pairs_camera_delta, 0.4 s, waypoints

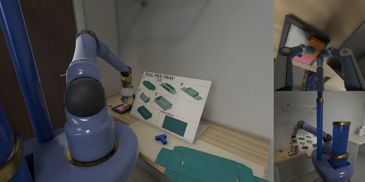R -58 113 973, 4 95 32, 72 19 -66, 11, tips 0 -22 133, 7 6 132, -7 6 133. Base. Camera 439, -3 -95 -32

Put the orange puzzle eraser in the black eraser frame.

position x=-1 y=+8 z=+2 rotation rx=+0.1 ry=+0.0 rz=+0.0 grip=-11 thumb thumb_x=+0 thumb_y=+8 thumb_z=-5 index index_x=-1 index_y=-6 index_z=-2 middle middle_x=+1 middle_y=-7 middle_z=-3
